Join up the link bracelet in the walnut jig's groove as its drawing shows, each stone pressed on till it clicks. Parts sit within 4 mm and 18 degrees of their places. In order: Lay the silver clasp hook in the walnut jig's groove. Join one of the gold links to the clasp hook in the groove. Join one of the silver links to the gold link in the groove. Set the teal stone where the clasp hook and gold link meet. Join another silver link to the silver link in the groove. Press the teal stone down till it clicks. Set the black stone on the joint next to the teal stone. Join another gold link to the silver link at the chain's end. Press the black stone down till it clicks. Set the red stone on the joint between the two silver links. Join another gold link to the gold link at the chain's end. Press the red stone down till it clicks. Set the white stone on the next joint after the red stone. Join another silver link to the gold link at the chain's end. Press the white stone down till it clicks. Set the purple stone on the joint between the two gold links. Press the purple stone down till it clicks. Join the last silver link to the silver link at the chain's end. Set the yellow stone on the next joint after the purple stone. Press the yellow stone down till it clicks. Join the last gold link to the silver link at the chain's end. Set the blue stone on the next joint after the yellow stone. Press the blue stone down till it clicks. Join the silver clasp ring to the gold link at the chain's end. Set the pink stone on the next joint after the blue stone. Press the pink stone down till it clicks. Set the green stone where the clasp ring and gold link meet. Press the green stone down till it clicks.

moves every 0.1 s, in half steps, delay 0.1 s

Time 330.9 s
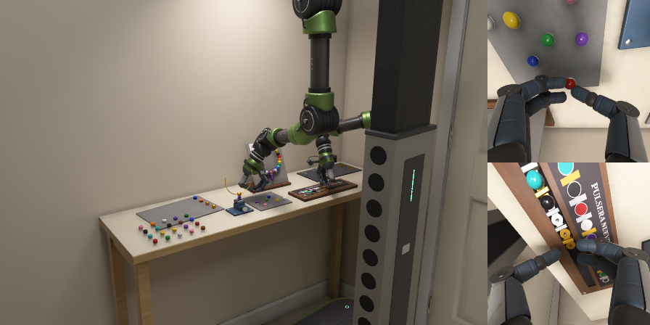C516 R591662707504600503475498597021t500481629i512519631m488518631e656571691 L512661689500599514406505465005t500511629i512488631m488491630e565571617

hold
hold
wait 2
R503496503502496501500 L507492501500502500500
R508490512503490503500 L516488503500506500500
R521486531502474504500 L540482505500518500500
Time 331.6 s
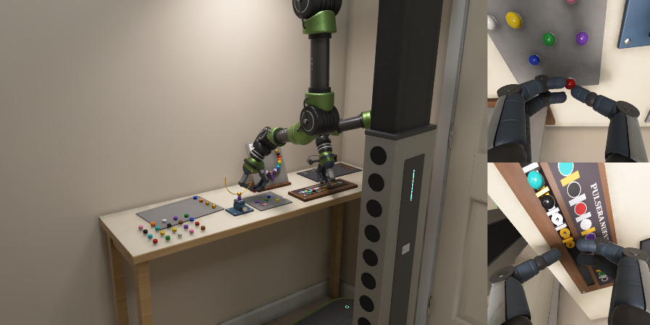C516 R591661707504600503474498597021t500481629i512519631m488518631e657571691 L512660689501599514406505466005t500511629i512488631m488491630e565571617

R534486552502458504500 L568480510500530500500
R548488579502436504500 L601480517500546500500
R560488603503420503500 L628482521500558500500
R567488616503410503500 L644484524500566500500
R572490623503404500500 L650486526501570498500
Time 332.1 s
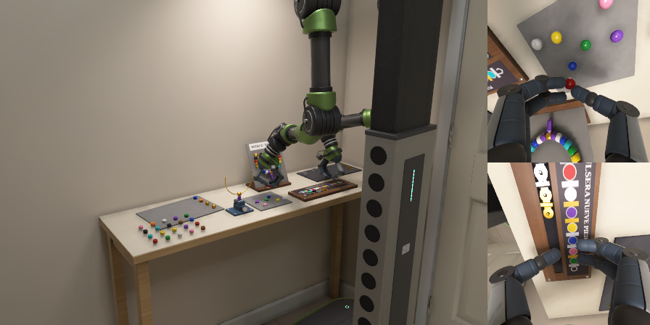C516 R599658722498600505437495578021t500481629i512519631m488518631e657571689 L531656693504599513400505495005t500511629i512488631m488491630e566570609

R574492624501402498500 L654492527500570497500
R575496625501400496500 L654496527500572497500
R575498625499400494500 L654502527500570497500
R574500627501400493500 L647506527501568498500
R575504625499402492500 L630510523501560498500
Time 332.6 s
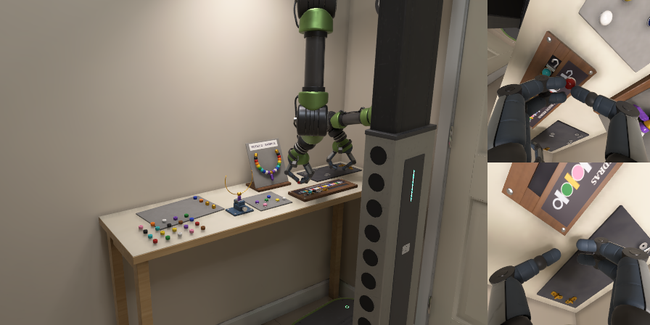C516 R615657750495600501401495516021t500481629i512519631m488518631e652571689 L564655699510599509411505546005t500511629i512488631m488491630e558570606

R574506627498402493500 L607512519500550497500
R572510626498402493500 L571514512500532497500
R570510622499404494500 L540512508500518497500
R562512607499416494500 L517508501
R550510586501432496500 L507504498501504498500
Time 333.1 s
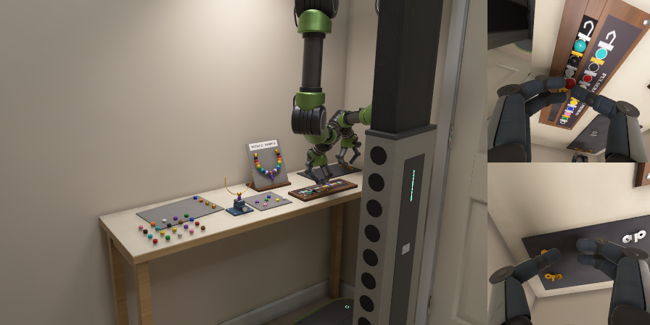C516 R630660776499600495416497446021t500481629i512519631m488518631e647572695 L582658703512599505428505569005t500511629i512488631m488491630e556571613

R533512557501454496500
R518510531501474498500
R508506512501488498500
R502502504
hold
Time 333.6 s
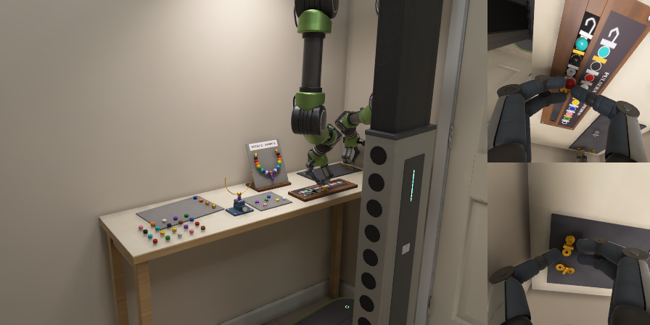C516 R636662786503600495433498426021t500481629i512519631m488518631e645572700 L583658703513599506429505570005t500511629i512488631m488491630e556571613

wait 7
R500498497
hold
hold
R503502497 L500502497
R503508497 L500508497
R504516495 L500516497
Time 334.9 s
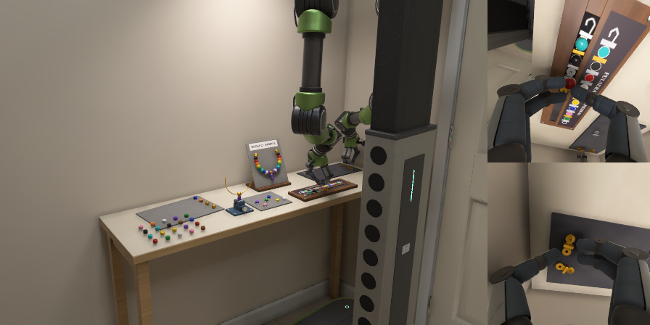C516 R636662787503600495433498425021t500481629i512519631m488518631e645572700 L583658702513599506429505570005t500511629i512488631m488491630e556571613

R503522497 L500520497
R501524496 L500520497
R500522497 L500518497
R500516497 L501516498
R501510498 L501512498
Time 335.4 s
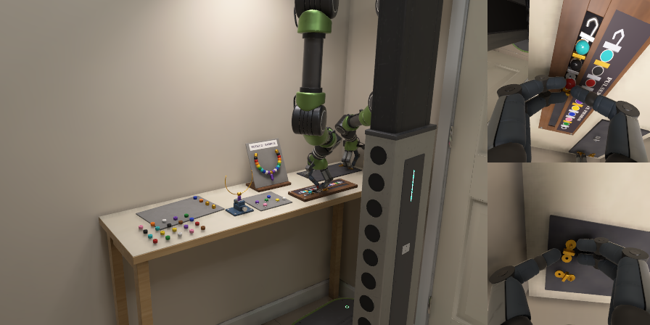C516 R636667786503600495433498425021t500481629i512519631m488518631e644572702 L583663702513599506429505570005t500511629i512488631m488491630e557571615

hold
L501504496
L500504497
L500504497
hold
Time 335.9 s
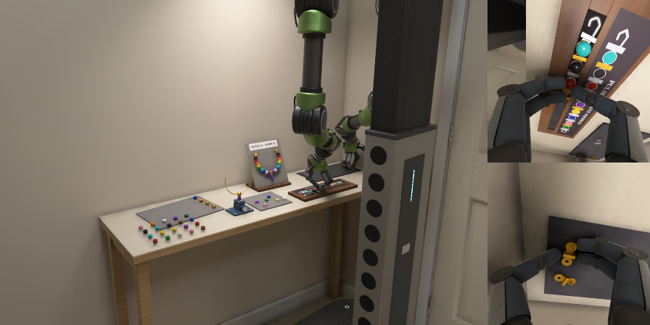C516 R636668786503600495433498425021t500481629i512519631m488518631e644572703 L583664702513599506429505570005t500511629i512488631m488491630e557571615

hold
hold
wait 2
R498500499t500505500i500495500m500495500 Lt500499500i500502499
R498502499 Lt500500499i500501500
Rt500502500i500498500m500498500 Lt500502500i500498500m500498500
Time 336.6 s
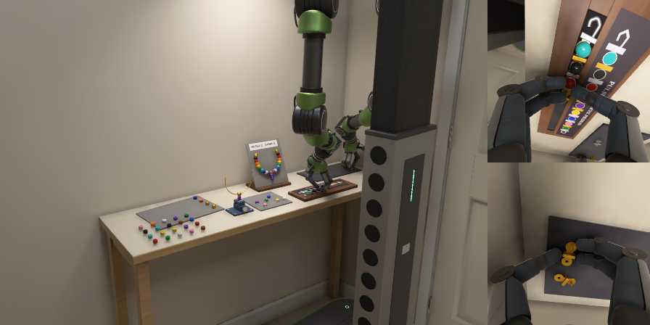C516 R636668786503600495433498425017t500483629i512517631m488516631e644572703 L583665702513599506429505570005t500512629i512488631m488491630e557571615

Rt500502499i500499499m500498499 Lt500503500i500497500m500497500
Ri500498499 L501496498t500503500i500497500m500497500
Rt500503499m500498499 L501492498m500497500
L500490500m500497501
L500490500t500496500i500505499m500503501
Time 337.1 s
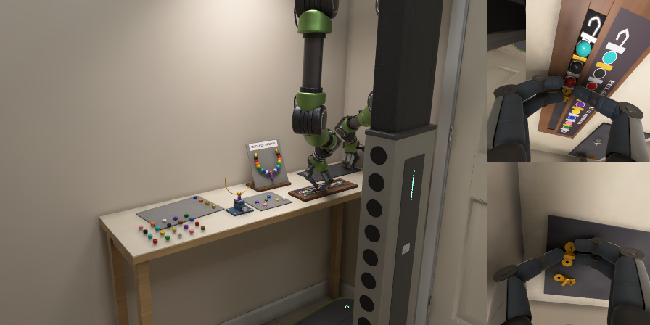C516 R636669786503600495433498425014t500484629i512515631m488515630e644571703 L583664702513599506429505570012t500515629i512485631m488487630e557571615

R501496498 L500492500
R501490498 Lt500496500i500506499m500505500
R501482498 Lt500496500i500505500m500505500
R500476497 Lt500496500i500505500m500505500
R500474497 L501502498t500496500i500505500m500505500
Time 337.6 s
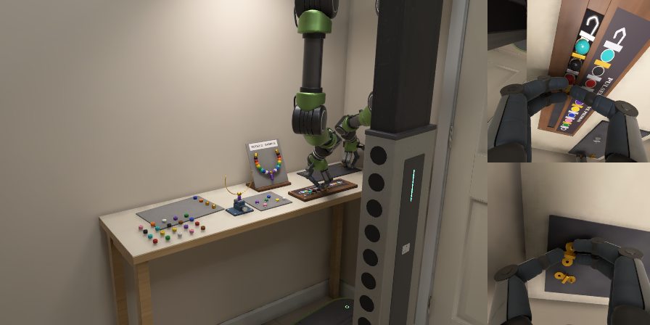C516 R636667786503600495433498425012t500485629i512514630m488515631e644572702 L583663703513599506429505570001t500509629i512492630m488492631e557571615

R500474497 L501508498t500499500i500501500m500501500
R500478497 L501514498t500498499i500502499m500502499
R501482498 L501516498t500498499m500502499
L500522497
L501526496
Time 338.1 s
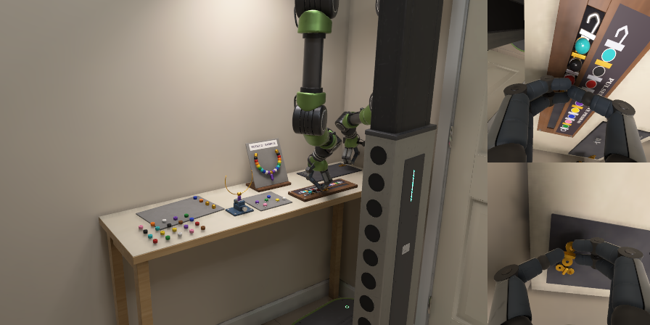C516 R636662786503600495433498425012t500485629i512514630m488515631e645572700 L583664703513599506429505570000t500507628i512495628m488496630e557571616

L499528494
L499530494
L499532494
hold
hold
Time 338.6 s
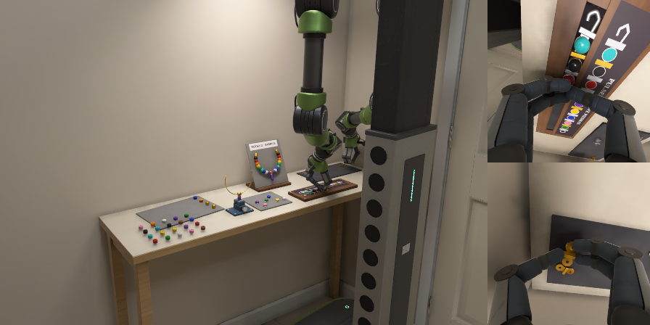C516 R636662786503600495433498425012t500485629i512514630m488515631e645572700 L583665704512599506429505570000t500505625i512494625m488496630e558571617

hold
L499530492
Ri500499500m500497499
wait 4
R497500503
hold
hold
hold
R498496496500496500500 L499524492
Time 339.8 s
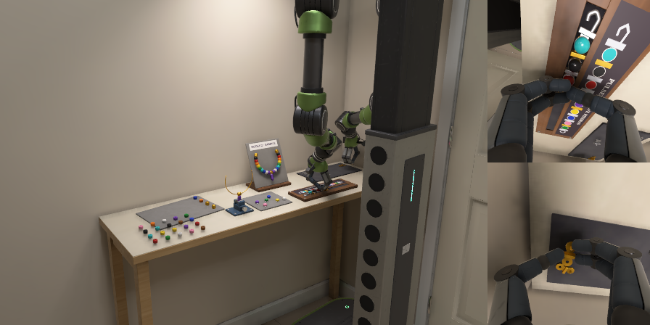C516 R636662786503600495433498425012t500485629i512513630m488515631e645572700 L583665704512599506429505570000t500505625i512494625m488496630e558571617

R495490488500492500500 L499518492
R483486467500478500500 L499508492
R471484442500462500500 L499496492
R454486409500442500500 L499490492
R442486386502428501500 L498484493
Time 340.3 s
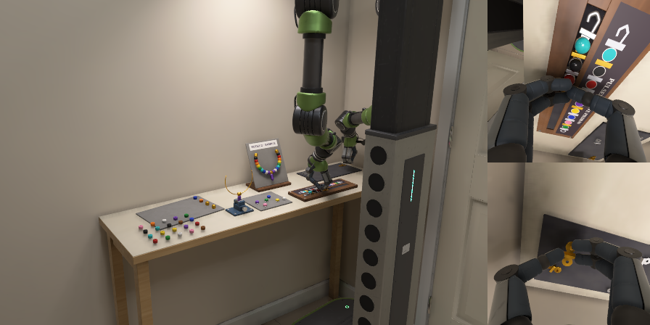C516 R633660780504600496446498416012t500485629i512513630m488515631e647572694 L583664703513599506429505570000t500506628i512495628m488496630e557572616

R436488371502420501500 L498482496t500502501i500497502m500497500
R434490364500416503500 L500484497t500509501i500491501m500491500
R432494363499414502500 L495486496t500513501i500487501m500487500
R431498364499412502500 L488484493
R431504364499412502500 L467480483500502500500
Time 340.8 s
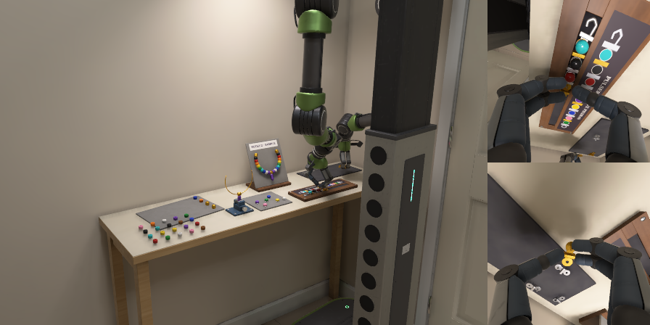C516 R618657752506600499504499400012t500485629i512513630m488515631e662568673 L582661702513599506429505570012t500515629i512486630m488487630e557571614

R431508364499412502500 L442478472500504500500m500497500
R431512364499414502500 L412482455500506500500
R433514368499418502500 L392486446500506500500
R441516383497428500500 L378494440500508500500
R452516405496440502500 L377500439502508501500
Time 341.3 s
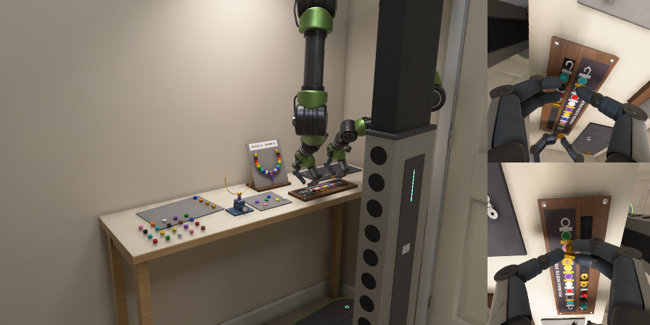C516 R604659724506600503564499423012t500485629i512513630m488515631e682563679 L566657694514599505431506572020t500519629i512482630m488482630e556569602

R467516436496460502500 L390508444502506501500
R482516462497478503500 L411514454500504503500
R491512482499490502500 L441520471500504503500
L466520485
R498502499 L485514493
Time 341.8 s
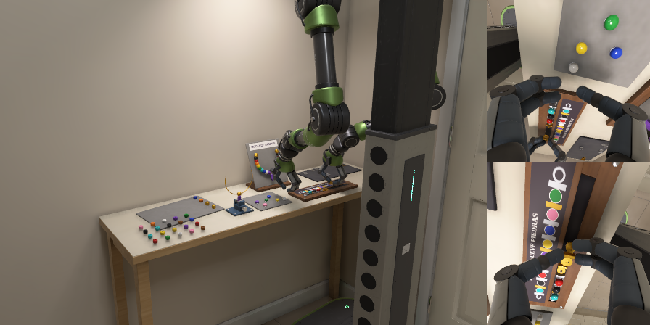C516 R598662713504600504580499440012t500485629i512513630m488515631e684564690 L546659684514599504435506575020t500519629i512482630m488482630e569566593

hold
hold
hold
L500500500
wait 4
L499500502
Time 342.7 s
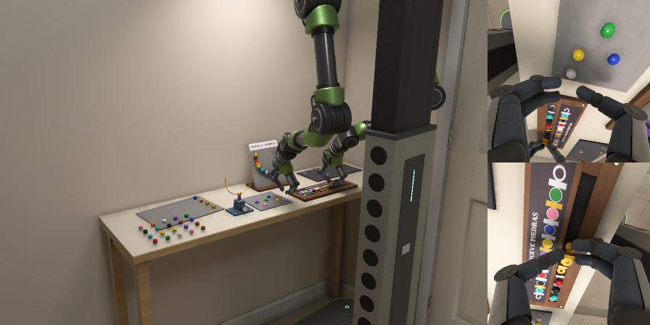C516 R598662713504600503580498440012t500485629i512513630m488515631e684564690 L545661684513599504435505576020t500519629i512482630m488482630e570566594

hold
hold
hold
R497502497 L500506500
R494506495 L500512500
R488510493 L498520499
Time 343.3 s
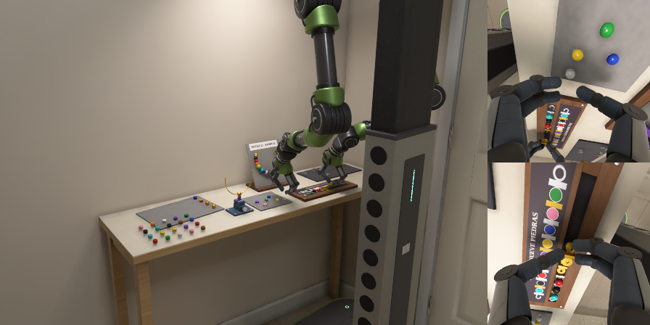C516 R598662713504600503580498440012t500485629i512513630m488515631e684564690 L545661684513599504435505576020t500519629i512482630m488482630e570566594

R485512490 L498524499
R486514491 L498526499
R490514494 L500524500
R493512496 L500520500
R497510497 L501514498
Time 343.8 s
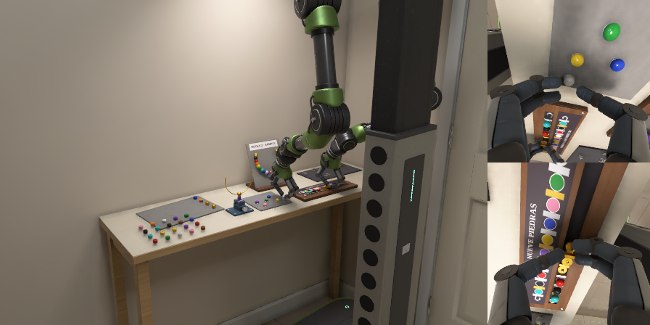C516 R595665711504600503580498440012t500485629i512513630m488515631e681565692 L544666684513599504435505576020t500519629i512482630m488482630e570567597

R501508498
R501506498
L500500500
hold
L500500500
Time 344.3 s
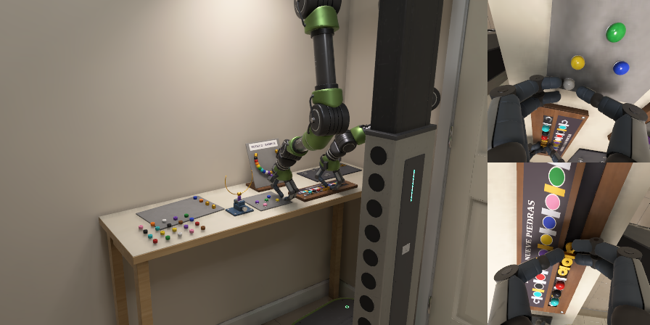C516 R595667711504600503580498440012t500485629i512513630m488515631e680566692 L544668684513599504435505576020t500519629i512482630m488482630e569567597

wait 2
R502500501 Lt500495500i500505500m500505500
R500500503
Lt500495500i500505500
Rt500501500 Lt500495500i500505500m500505500
Rm500499500 Lt500498499i500501499m500501499
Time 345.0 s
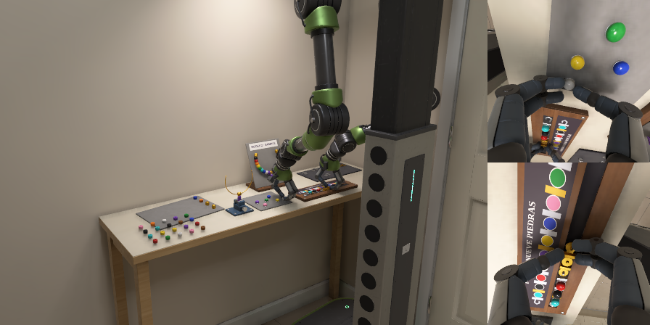C516 R595667711504600503580498440012t500485629i512513630m488515631e680566692 L544668684513599504435505576010t500514629i512487631m488487630e569567597

Rt500499500i500501500m500501500 Lt500498498i500502499m500502499
Rt500498500i500503500m500502500 Lt500497498i500503498m500502499
Rt500496500i500504500m500503500 Lt500498499i500503499
hold
Lt500499500
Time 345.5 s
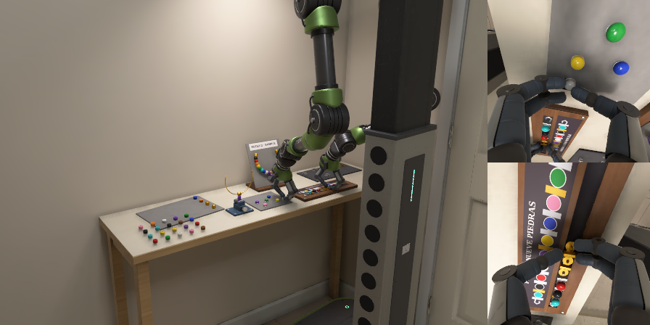C516 R595667711504600503580498440017t500483629i512516630m488517631e680566692 L544668684513599504435505576005t500512628i512488630m488490629e569567597

hold
Rt500499500
Rt500499500
hold
R500496500 L500496500
R500492500 L500490500
R501486498i500501500 L500484500
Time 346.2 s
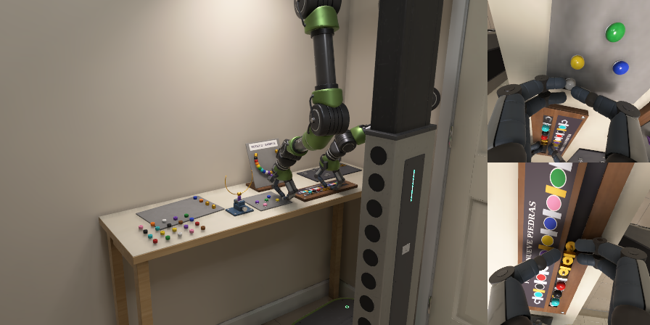C516 R595667711504600503580498440020t500481629i512517630m488518631e680566692 L544667684513599504435505576005t500512629i512488631m488490629e569567597

R501482498 L501478498i500503498
R500480497i500501500 L501474498
R500480500 L501474498
R500482500 L500478500m500499501
R500486500 L500484500
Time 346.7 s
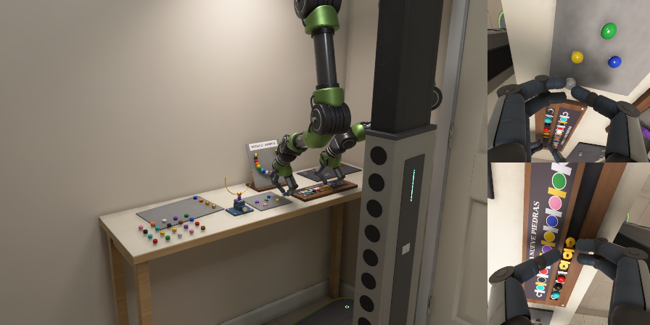C516 R595662711504600503580498440020t500481629i512518630m488518631e682565692 L545662684513599505435505576005t500512629i512488630m488490629e570566595

Lt500500501
Rt500500501
hold
Ri500501500 Lt500498499i500502499
Lm500501500
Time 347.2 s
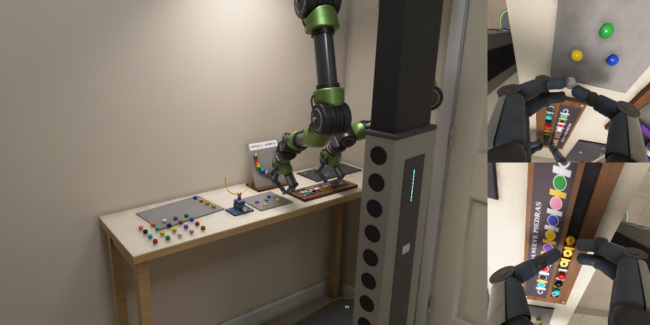C516 R595661711504600503580498440021t500480630i512518630m488518631e682565692 L544661684513599504435505576006t500513630i512489630m488490630e570566594

hold
hold
R502496501500504500500
R502494504500510500500
R503490513500526500500
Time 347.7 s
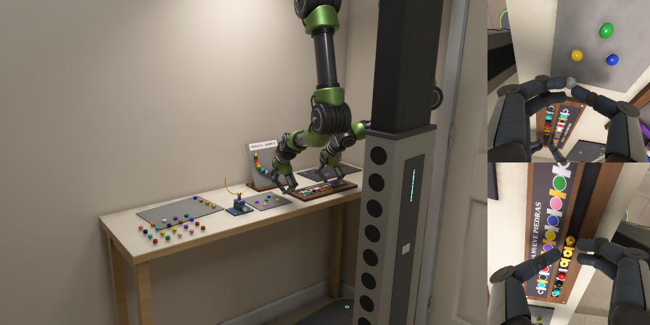C516 R595661711504600503580498439021t500481630i512519630m488518631e682565692 L544661684513599504435505576005t500512629i512488630m488491630e570566594

R503490521499542502500
R504490529499564502500
R505490538499580502500
R507490545499590502500
R508492546499594502500 L501498498
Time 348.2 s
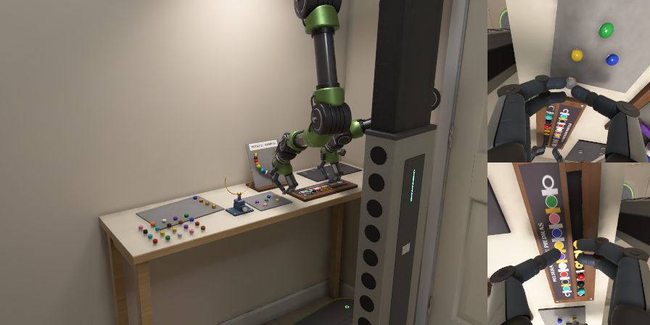C516 R596659717504600500548498412021t500481630i512519630m488518631e680566691 L544661684513599504435505576005t500512629i512488630m488491630e570566594

R508492546502596501500 L506492502
R508494546502598501500 L515484507
R507494548502598501500 L539478519500498500500
R507494548502598501500 L565476531500496500500
R508496546502596501500 L600478549498494499500
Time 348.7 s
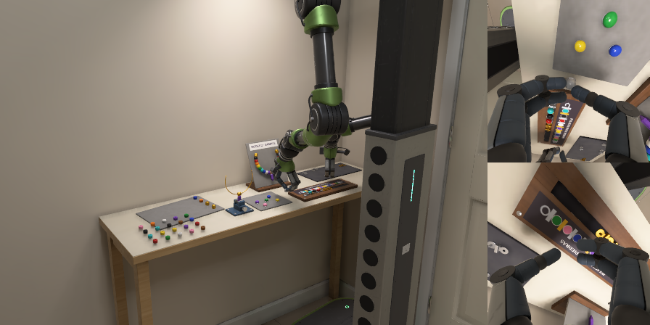C516 R598658727501600498476498403021t500481630i512519630m488518631e670569688 L548658686513599504434505575005t500512629i512488630m488491630e568566593

R508496546502596501500 L625480563498492499500
R508498546502596501500 L640486570500492500500
R508500546502596501500 L643494570501492498500
R510502547503596500500 L629504561501492498500
R510502547503596500500 L605510549
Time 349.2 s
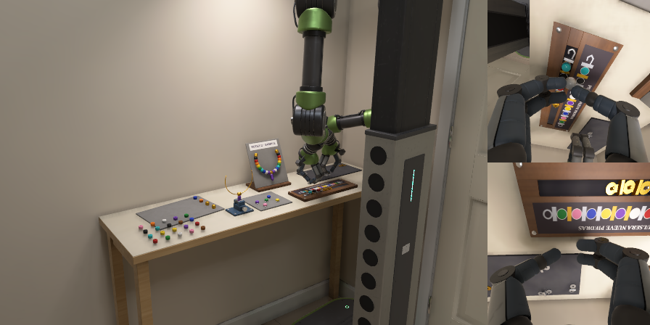C516 R599657738498600499417498444021t500481630i512519630m488518631e658571689 L575655700512599505430505572005t500512629i512488630m488491630e556570605

R508502546503598500500 L571514531498496499500t500498499i500503499
R510504545503598500500 L540516518
R508504543503596500500 L516512506
R507506545501596498500
R507506545501596498500
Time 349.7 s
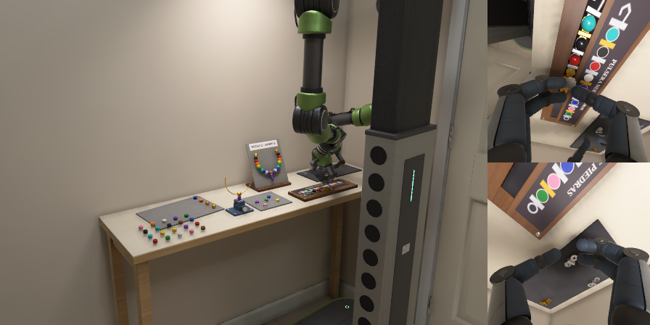C516 R601658748498600503401498515021t500481630i512519630m488518631e646572695 L588658706513599505429506570005t500512629i512488631m488491630e558572618

R508508546501596498500 L501500498
R508508546503596497500
R508508543503592497500
R508508538503580497500
R507508529501566498500
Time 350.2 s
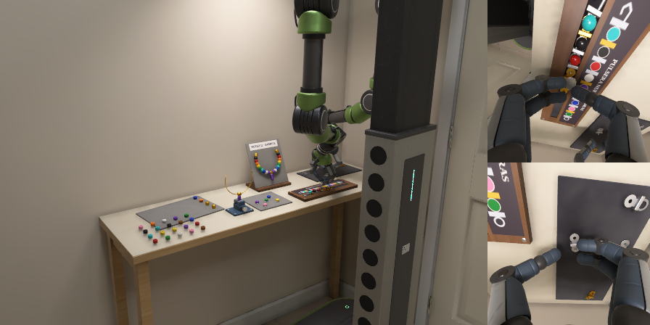C516 R603661759503600504440499580021t500481630i512519630m488518631e638571707 L588658706513599505429506570005t500512629i512488631m488491630e558572618

R505508519503544500500
R502506510502526501500
hold
hold
R500500497500500500500
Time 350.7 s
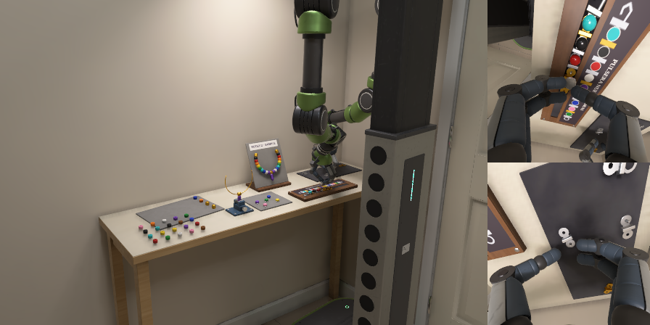C516 R603662762504600504458498591021t500481630i512519630m488518631e637570710 L588658706513599505429506570005t500512629i512488631m488491630e558572618

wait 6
R501498496 L501498496
hold
hold
hold
R501504498 L501504498
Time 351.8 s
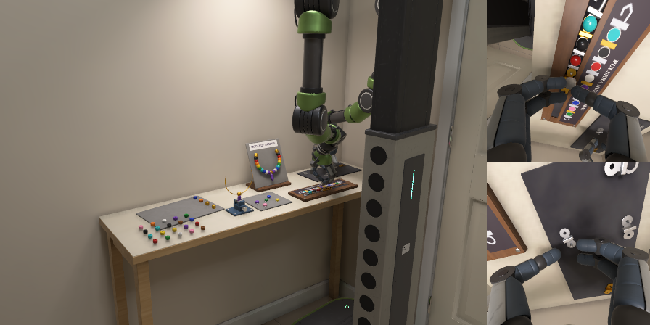C516 R603662761504600504458498591021t500481630i512519630m488518631e637570710 L588658706513599505429506570005t500512629i512488631m488491630e558572618

R500510497 L501508498
R500516497 L501516498
R500520497500498500500 L501520498
R501522496 L501520498
R500522497 L501518498
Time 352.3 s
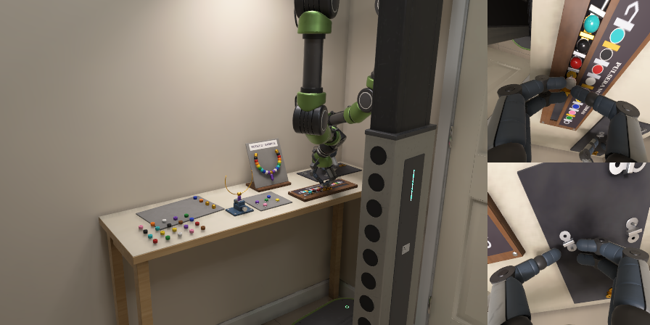C516 R603665761504600504458498591021t500481630i512519630m488518631e636570711 L588661706513599505429506570005t500512629i512488631m488491630e558572619

R500516497 L501514498
R500512500 L501510498
R501506498 L501506498
L501504498
L501506498
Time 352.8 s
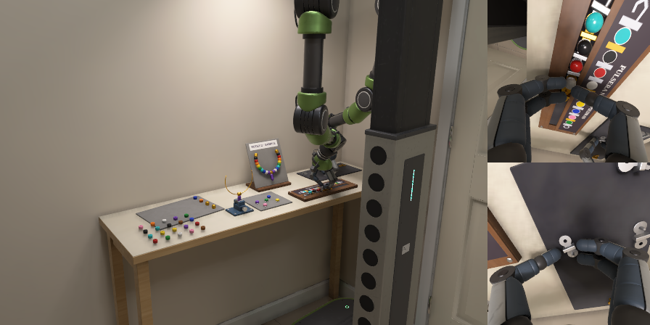C516 R603668761504600504457498590021t500481630i512519630m488518631e635569713 L588664706513599505429506570005t500512629i512488631m488491630e559572620

hold
hold
Rt500499500
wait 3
R500500500t500504500i500495500m500495499 Lt500499500i500501500
R500502500500502500500 Lt500499500i500501500
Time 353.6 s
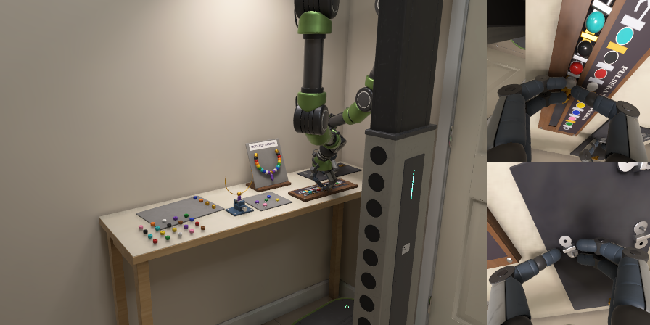C516 R603668761504600504457498590021t500481629i512519630m488518631e635569713 L588665706513599505429506570005t500512629i512489631m488491630e559572620

Rt500505500 Lt500502500i500498500m500498500
Rt500501500i500499500m500499500 Lt500503500i500497500m500497500
Rt500502499i500499499m500498499 L498498499t500504500m500496500
L500494500
Rt500503499 L500490500m500498500
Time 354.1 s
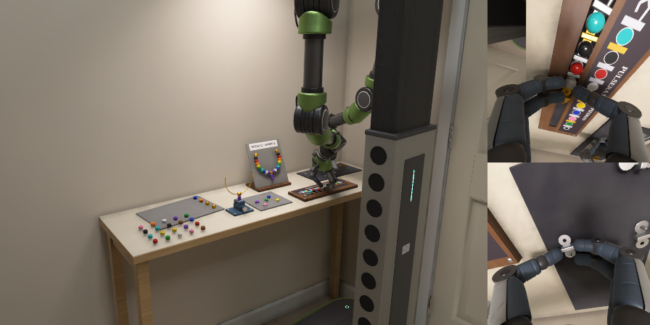C516 R603669761504600503458499591014t500483629i512515630m488514630e635569713 L588665706513599505429506570010t500514629i512486631m488488630e559572620

L500488500t500496500i500505500m500504501
R500496500 Lt500495500
R500492500i500499500 Lt500495500i500505499
R501484498t500501500 L500498500t500495500i500506500m500505500
R501478498 Lt500495500i500505500m500505500
